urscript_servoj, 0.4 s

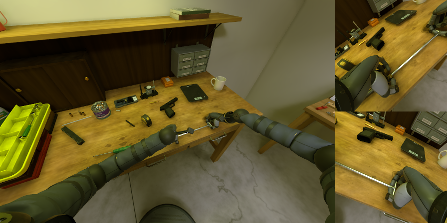R joints 60 48 -83 75 91 -32 -1, 611 -234 -5, -10 24 -97, 92 39 1, 0, tips 20 35 105, 19 54 107, 7 45 62, -10 43 56, -22 42 51. L joints 30 13 -58 100 3 -80 73, 508 -24 4, 3 -24 -97, -99 -14 1, 16, tips 21 -26 106, 17 -70 107, 7 -44 68, -10 -40 59, -21 -40 54. Torso joints 803. Head 3 46. Camera 129 5 615, 69 4 -72, 5 -100 0
servoj([1.0504, 0.8353, -1.4475, 1.3035, 1.5907, -0.5639, -0.0159]) # right
rq_move(255) # right
set_thumb([0.020, 0.035, 0.105]) # right
set_index([0.019, 0.054, 0.107]) # right
set_middle([0.007, 0.045, 0.062]) # right
set_ring([-0.010, 0.043, 0.056]) # right
set_little([-0.022, 0.042, 0.051]) # right
servoj([0.5297, 0.2304, -1.0082, 1.7509, 0.0577, -1.3918, 1.2783]) # left
rq_move(213) # left
set_thumb([0.021, -0.026, 0.106]) # left
set_index([0.017, -0.070, 0.107]) # left
set_middle([0.007, -0.044, 0.068]) # left
set_ring([-0.010, -0.040, 0.059]) # left
set_little([-0.021, -0.040, 0.054]) # left
set_torso([0.803])
set_head([0.0541, 0.8041])

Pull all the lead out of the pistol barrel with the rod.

servoj([1.0314, 0.8249, -1.3996, 1.2044, 1.6842, -0.5999, -0.1581]) # right
rq_move(254) # right
set_thumb([0.020, 0.050, 0.097]) # right
set_index([0.022, 0.041, 0.099]) # right
set_little([-0.021, 0.042, 0.051]) # right
servoj([0.5755, 0.1799, -1.0187, 1.7938, -0.0020, -1.7032, 1.3385]) # left
rq_move(205) # left
set_thumb([0.017, -0.023, 0.107]) # left
set_index([0.017, -0.071, 0.107]) # left
set_middle([0.006, -0.043, 0.074]) # left
set_ring([-0.010, -0.040, 0.064]) # left
set_little([-0.022, -0.040, 0.057]) # left
set_torso([0.802])
